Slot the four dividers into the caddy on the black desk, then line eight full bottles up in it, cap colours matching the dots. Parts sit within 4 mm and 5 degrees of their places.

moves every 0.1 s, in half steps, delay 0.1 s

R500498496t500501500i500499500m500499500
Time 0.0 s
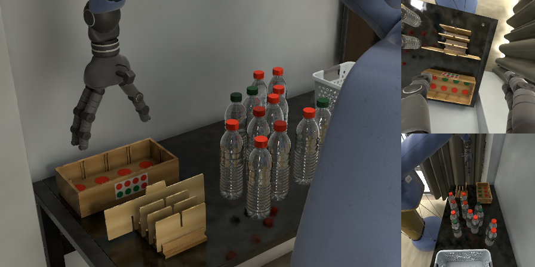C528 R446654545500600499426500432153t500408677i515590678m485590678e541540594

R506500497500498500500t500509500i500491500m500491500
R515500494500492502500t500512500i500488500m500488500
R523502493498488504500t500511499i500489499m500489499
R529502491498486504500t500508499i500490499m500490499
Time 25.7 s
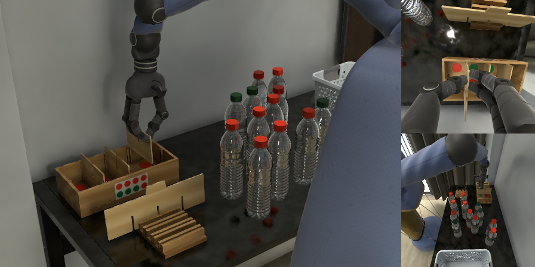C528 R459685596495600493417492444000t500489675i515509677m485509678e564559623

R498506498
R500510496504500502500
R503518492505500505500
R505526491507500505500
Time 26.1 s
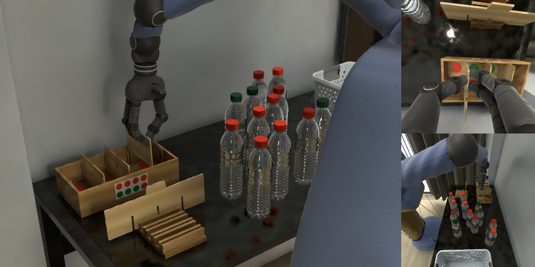C528 R459687597495600494418492444000t500489675i515509677m485509678e564560623

R503536494e491520505
R500542496e487526504
R500542496e489530507
R500532498t500521489i500484492m500483492e491524505
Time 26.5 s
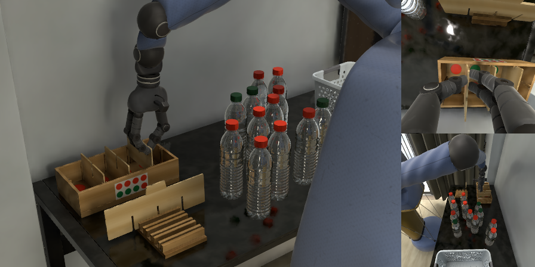C528 R459696596493600497418492444000t500489675i515509677m485509678e562565624

R500520498t500507497i500494498m500494498
R500512496t500499500i500501500m500501500
Rt500498500i500502500m500502500
Rt500497500i500503500m500503500
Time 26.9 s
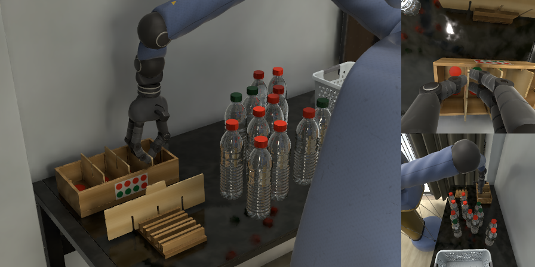C528 R459701596493600497418492444000t500488676i515510678m485510678e561567625

Rt500496500i500504500m500504500
Rt500494500i500506500m500506500
Rt500497500
R500494498
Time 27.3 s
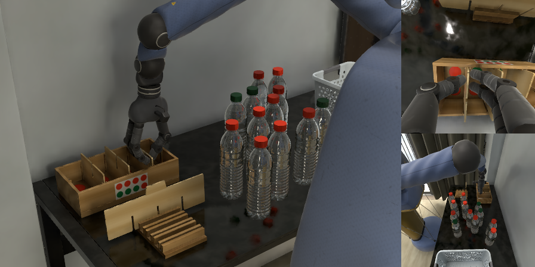C528 R459701596493600497418492444009t500483676i515514678m485514678e561567625

R500482498
R500472496500498500500
R503470492498492500500t500499501
R508476487498482502500
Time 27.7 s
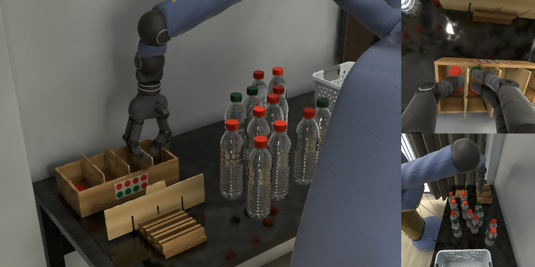C528 R459697596493600497418492443013t500482676i515517678m485517678e563565625

R511474477496468501500
R512466467496458501500e509474493
R510460455496450501500e500464484
R507460444498444500500
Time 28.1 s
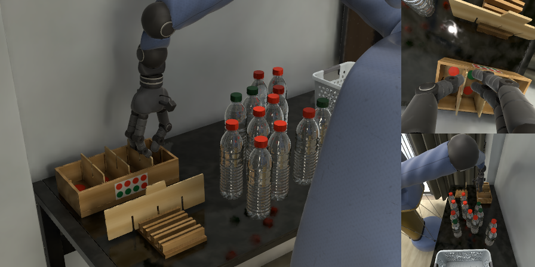C528 R461693592492599493432489427014t500480677i515517678m485517678e565561624

R505464442498442500500
R505468442498444500500
R507474442500444498500e478468469
R508482438500442498500e472466464
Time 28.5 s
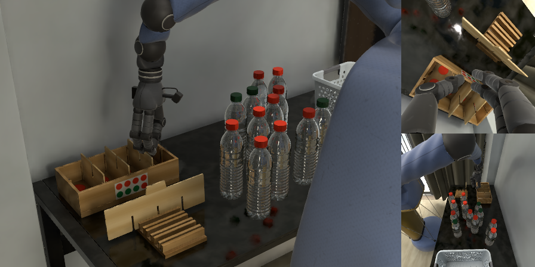C528 R463685580496599489468488406014t500480677i515517678m485517678e563553619

R508490436500442500500e470472466
R510498437500444500500e468480468
R510506439500444498500e464486467
R510512439498444498500e462490467
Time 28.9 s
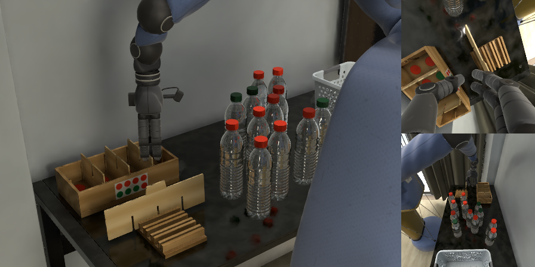C528 R465683567501599489510489401014t500480677i515517678m485517678e557546611

R507518442498448500500e461494469
R506520448500454500500
R505518460500464500500
R505512474500476500500
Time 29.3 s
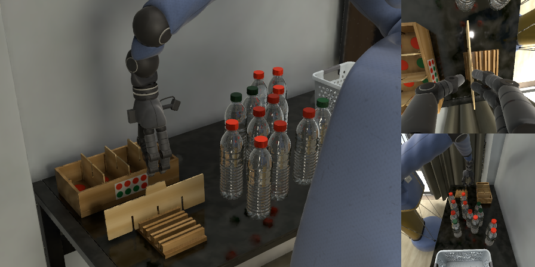C528 R467687554506599490550488414014t500480677i515517678m485517678e548543603

R504504486500488500500
hold
hold
hold
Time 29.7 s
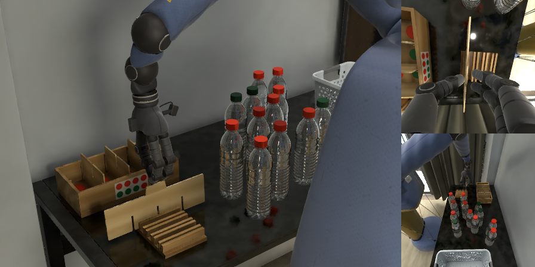C528 R468689552507599490557488419014t500480677i515517678m485517678e547543602

R498508498
R498518498
R500524496
R500524496t500505500i500497500m500496500
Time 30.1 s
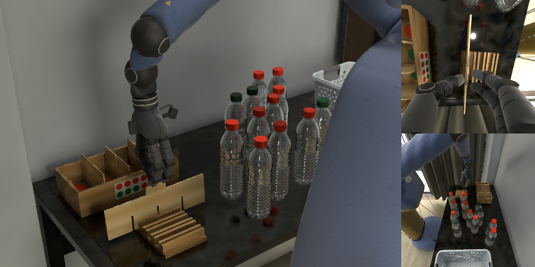C528 R467691552507599490556488418014t500480677i515517678m485517678e546545602

R500522496i500496500m500495500
R500516496t500506500i500496500m500495500
R500508496t500506500i500496500m500495500
Rt500506500i500496500m500495500
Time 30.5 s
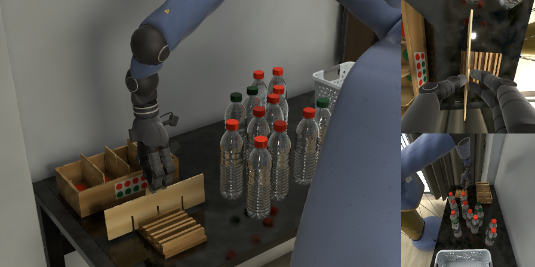C528 R467696552507599490556488418005t500486677i515514678m485513678e544548603

Rt500502500i500496500m500498500
Rt500502499i500499500
R500496498t500512494i500492497m500490496
R500482498t500523487i500484492m500482491e505488495
R498464500t500530482i500478488m500476487
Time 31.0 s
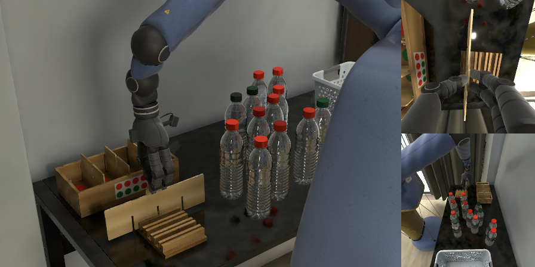C528 R467696552507599490556488418000t500489677i515512678m485511679e544548603

R493444505502500502500t500529483m500477488
R486432518504500502500t500528484i500479490
R473424541504500500500
R456424561506502501500e513460479
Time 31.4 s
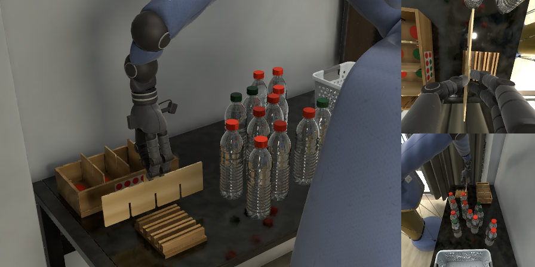C528 R466686554506599491557490418000t500490676i515510677m485510678e548541601

R444432578e503468476
R437446585504500500500e493484479
R432460590e480500481
R432474592e468510482
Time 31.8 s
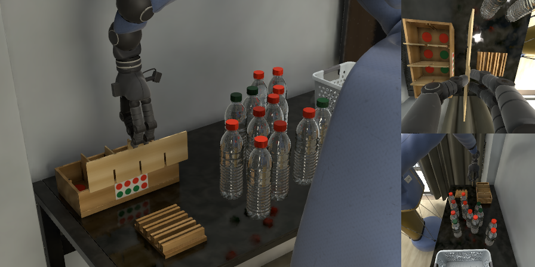C528 R455672570505600494556492418000t500490676i515510677m485510678e550535597

R437490589e462520485
R442504578e460540497
R457510557e469550510
R473510537e477540509
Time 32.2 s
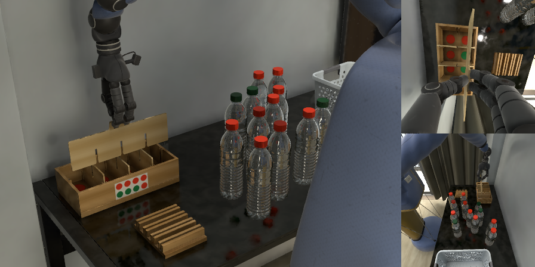C528 R441669589505600494556492418000t500490676i515510677m485510678e542539594

R488504517
hold
hold
R499498496
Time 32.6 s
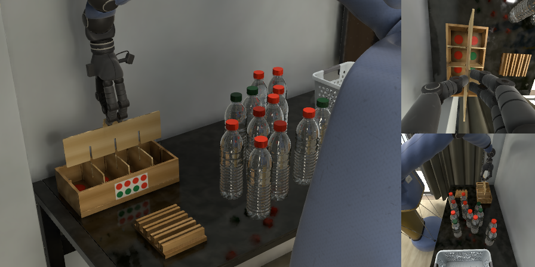C528 R437671595505600494556492418000t500490676i515510677m485510678e540543595

hold
R498504498500498500500
R500510498500496500500
R500516498500496500500
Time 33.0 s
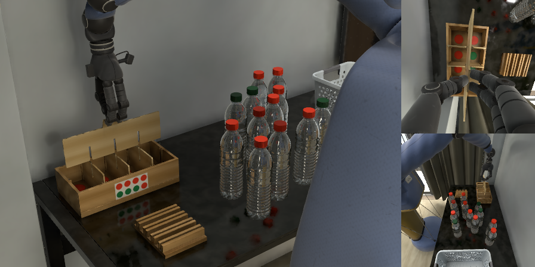C528 R437671595505600494557493418000t500490676i515510677m485510678e540543595

R500516498
R498518498
R498522498502500498500
R500526496e481534508
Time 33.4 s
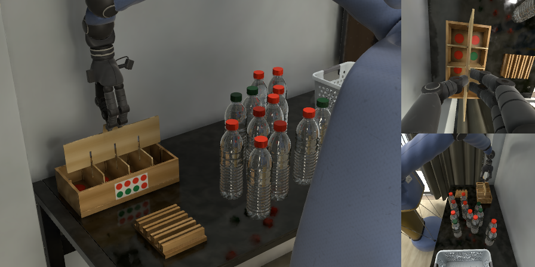C528 R437675595505600494558492419000t500490676i515510677m485510678e539546596

R500522496e486540516
R498514498e490532513
R497506496e488520503
R495506491500500500500
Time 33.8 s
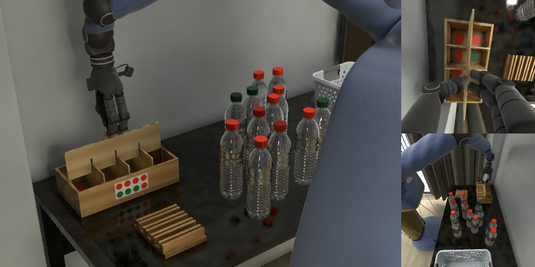C528 R437680595506600495558492419000t500490676i515511677m485510678e537551598

R495510491
R497514494500500502500
R497520496498500504500t500527485i500478489
R499524496
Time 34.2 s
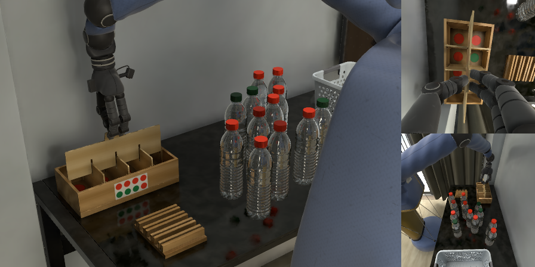C528 R437682596505600495558493419000t500490676i515511677m485510677e538553600

R499526494
R497528492
R499530496
R500530498
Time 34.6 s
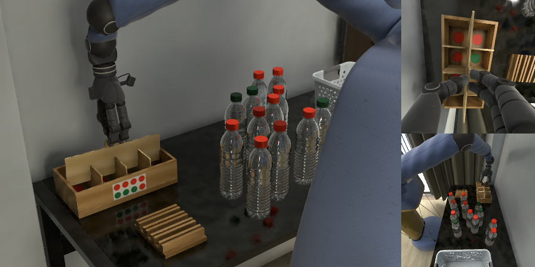C528 R437688595505600494558492419000t500490676i515511677m485510677e537556602

R502530498
R502526498t500514493i500488495m500488495
R500518498t500499500i500499500m500499500
R500510498t500499500i500501500m500501500
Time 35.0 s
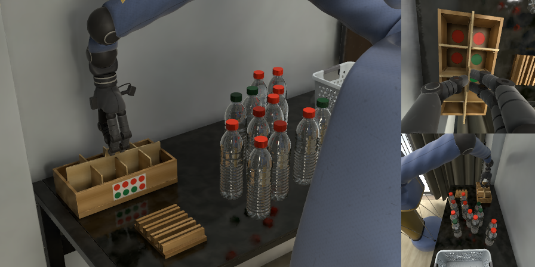C528 R437694595505600494558492419000t500490676i515511677m485510678e536560603

Rt500498500i500503500m500503500
Rt500497500i500504500m500504500
Rt500494500i500505500m500505500
Rt500492501i500505500m500505500
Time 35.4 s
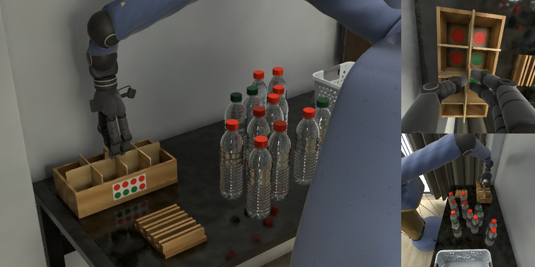C528 R437696595505600494558492419003t500488676i515514678m485513678e535561603

Rt500492501i500502500m500503500
R500490498t500487501i500506500m500507500
R500478498t500478500i500513500m500513500
R508468497500504500500t500485500
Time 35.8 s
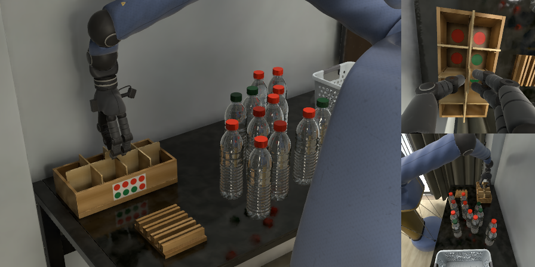C528 R437695595505600494558492419017t500479676i515518678m485518678e536561603

R523466495500512500500t500494500
R543462493502526500500t500502500e541480525
R563452492502538500500e564474538
R580442490500548500500e583474548
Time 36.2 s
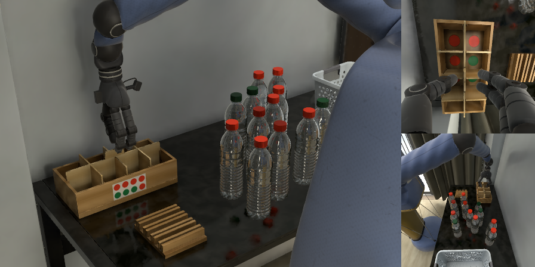C528 R442689595504600494550493413042t500466676i515530678m485530678e542556606

R592440489500554500500e594478552
R598442486500556500500e599482550
R601446484498558498500e599484546
R603450484498558498500
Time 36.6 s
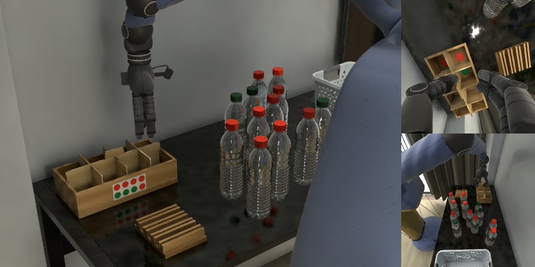C528 R461677593500600494514495401041t500467676i515531678m485530678e563550617

R604452487498558498500
R606454487498558498500
R607456485498558498500e603492529
R607462483498556498500e600492522
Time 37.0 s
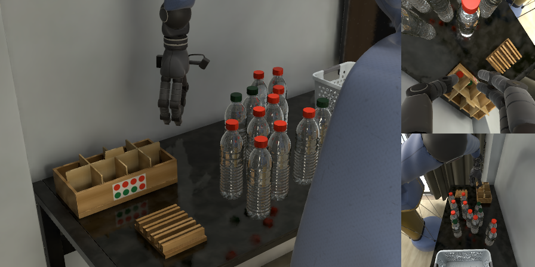C528 R483666590497600495471494405041t500467676i515531678m485530678e586547626

R605468481498556498500e598498520
R599482478498556498500e588508519
R588496473498552498500e573512515
R570506472499542496500e551512512
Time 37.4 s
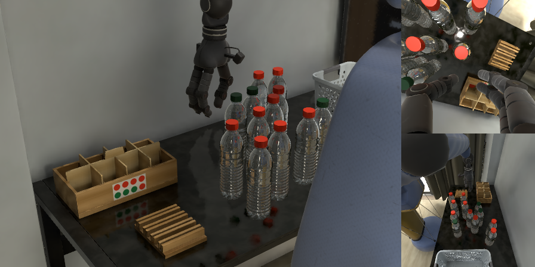C528 R505660587494600496434493425041t500467676i515531678m485530678e608546630

R547510476499530496500e529512510
R524508483498518498500e513510506
hold
hold
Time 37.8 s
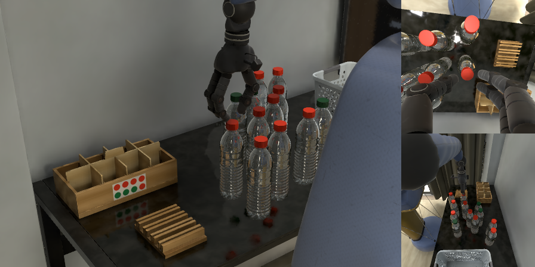C528 R516662583495600497418494443041t500467676i515531678m485530678e615548632

hold
R502508496
R502518496t500503500i500496500m500496500
R502526498t500504500m500495500
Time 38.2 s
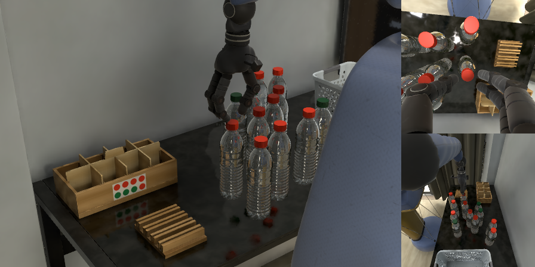C528 R517663583495600496418494443041t500467676i515531678m485530678e615548632

R500526498t500504500i500496500m500495500
R500524498t500504500i500496500m500495500
R500518498t500504500i500496500m500495500
R500510496t500504500i500496500m500495500
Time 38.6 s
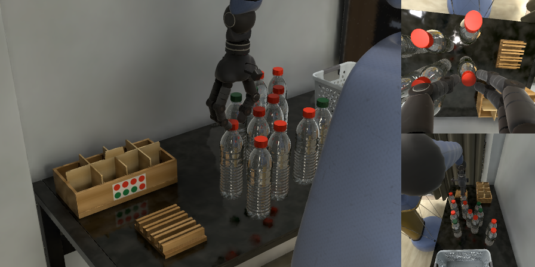C528 R517669583495600496418494443031t500472676i515526678m485525678e614552634

R500504496t500504500i500496500m500495500
Rt500501500i500496500m500500499
Rt500499500i500496500m500501500
Rt500510497i500493498m500491497
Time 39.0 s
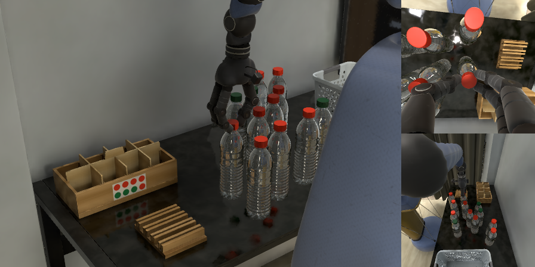C528 R517670583495600496418494443025t500475676i515522678m485522678e613553634

Rt500522491i500485494m500482494
Rt500526489i500482493m500479492
R500492496t500520492i500486495m500483494
R497484496i500486495m500482494
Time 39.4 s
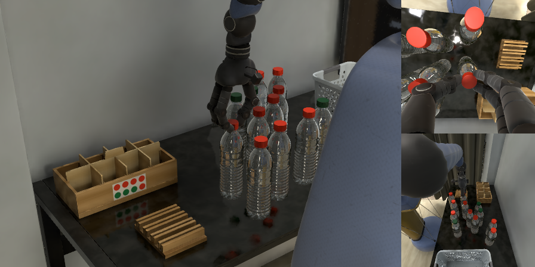C528 R517670583495600496418494443021t500477676i515520677m485520678e613553635

R486474496t500521491i500485494m500481493
R474466495t500524490i500482493m500479492e487480488
R455458492t500527488i500480492m500477491e470476484
R433452490t500528487i500479491m500476490e450476482
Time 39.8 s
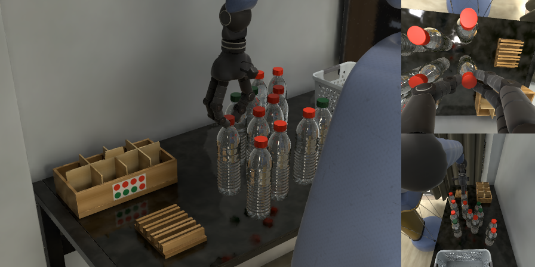C528 R513666582495600496418494443021t500477676i515520677m485520678e612550633

R417450490500502500500e438476478
R409450489m500475490e431476473
R404450490e429476469
R405450488e427478467
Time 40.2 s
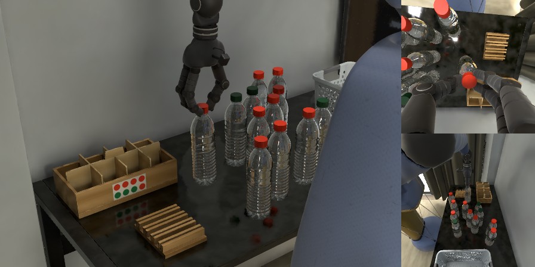C528 R495656581496600496417494444020t500478675i515520677m485520678e598544628

R403452488e426482467
R403454488e424482462
R402454490e424484460
R402454490e426468445
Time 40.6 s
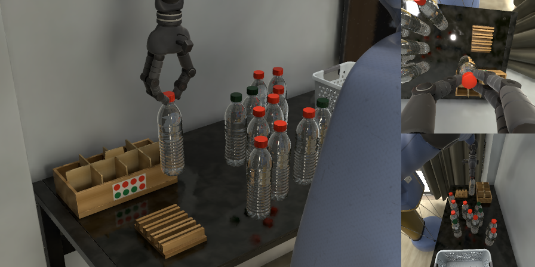C528 R474647579496600496417494444020t500478675i515520677m485520678e581539619

R400456494e428456433
R400458496e427468435
R399464500e422490444
R399472506e420504448
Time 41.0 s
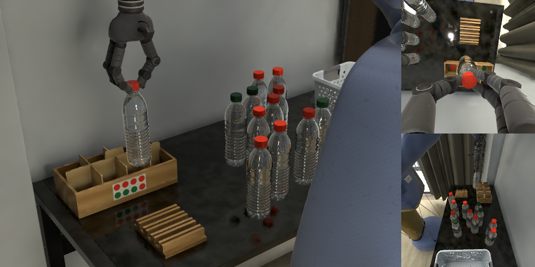C528 R452639578496600496417494444020t500478675i515520677m485520678e565532606

R398482512e416512447
R397492516e412520445
R399502520e410530447
R405510523e412536447
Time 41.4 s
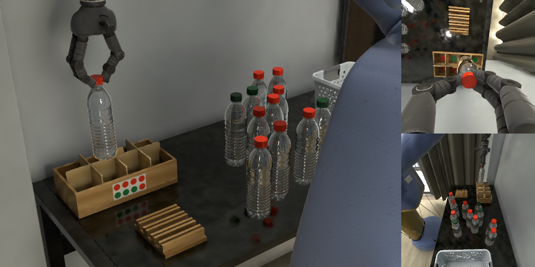C528 R430637582496600496418494444020t500478675i515520677m485520678e547533594

R419514522e423538452
R435514520502500502500e434538460
R458508515e453530472
R475502509e470520482
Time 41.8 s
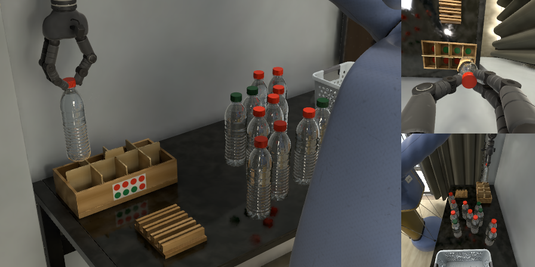C528 R413641586496600496418494444020t500478675i515520677m485520678e531540583

R491500505
hold
hold
hold
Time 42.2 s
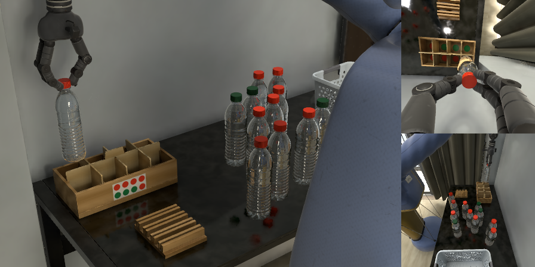C528 R411642588495600496418494444020t500478675i515520677m485520678e528542581

hold
R500494496
hold
R500500498500500502500
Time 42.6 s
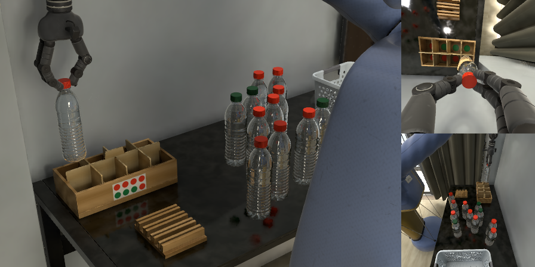C528 R411642588495600496418494444020t500478675i515520677m485520678e528542581

R498510498500500504500
R496524500500500504500
R496534500500500504500
R498548498
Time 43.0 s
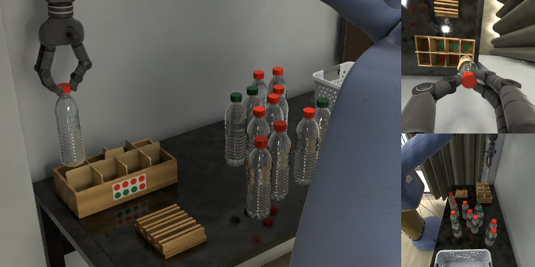C528 R410646588493600496418492444020t500478675i515520677m485520678e528544584

R500560496
R500564496e488540517
R500558496e488536513
R500540496e489530509
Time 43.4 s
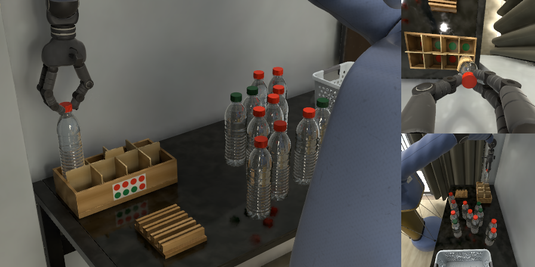C528 R410660588493600496418491444020t500478675i515520677m485520678e528551589

R500524496e491522505
R500510496
R500506498t500521491i500484494m500481492
R500502498t500507498i500495498m500493498
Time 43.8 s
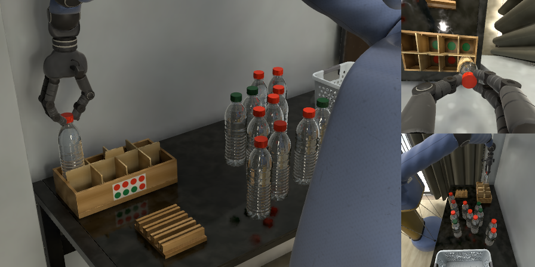C528 R410666588492600496418491444020t500478675i515520677m485520678e527555590

R502502498t500499500i500501500m500501500
Rt500498500i500502500m500502500
R500502498t500497500i500503500m500503500
Rt500496500i500504500m500504500
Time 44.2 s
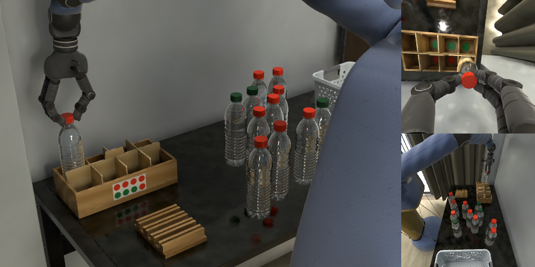C528 R410666588492600496418491444025t500475676i515522677m485523678e527555591

Rt500492500i500508500m500509499
Rt500495501i500509501m500507500
Ri500508501
Ri500503500
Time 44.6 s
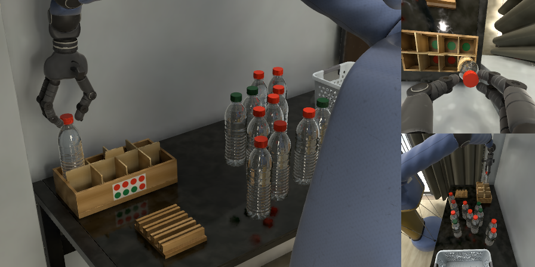C528 R410667588492600496418491444039t500469676i515531678m485530678e527556591

Ri500499500
R500488496
R500472496t500499500
R507462495
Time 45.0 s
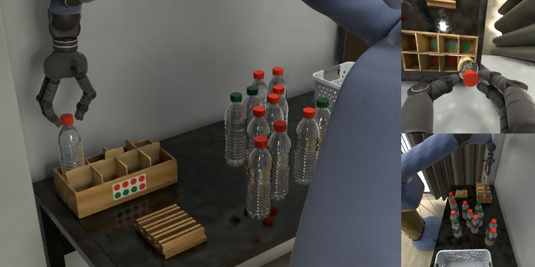C528 R410665588492600496418491444040t500469677i515531678m485531678e527555591

R519464490502500498500
R544466485500500496500
R571462479500500496500
R598464476500500496500e570458541
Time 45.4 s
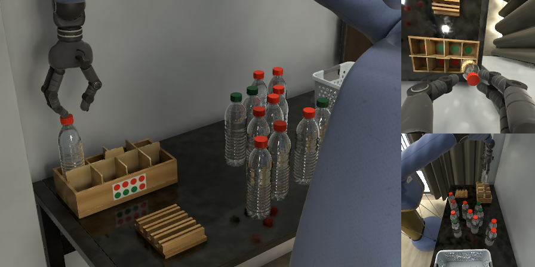C528 R416658586493600496418492444041t500468677i515531678m485531678e531550591

R618476472e584462553
R626486471e592472558
R629494469e592482558
R627496469e590488553
